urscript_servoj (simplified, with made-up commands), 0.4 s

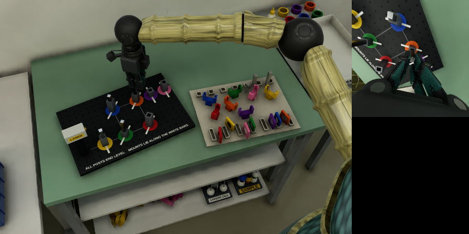R joints 112 11 71 71 115 84 12, 859 86 926, 0 0 -100, 68 -73 0, 11. Torso joints 462. Camera 82 354 1849, 51 -27 -81, -49 -87 -1
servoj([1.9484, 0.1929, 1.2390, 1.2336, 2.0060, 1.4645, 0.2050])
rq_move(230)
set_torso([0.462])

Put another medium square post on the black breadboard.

servoj([1.9432, 0.1930, 1.2400, 1.2274, 2.0103, 1.4678, 0.1993])
rq_move(237)
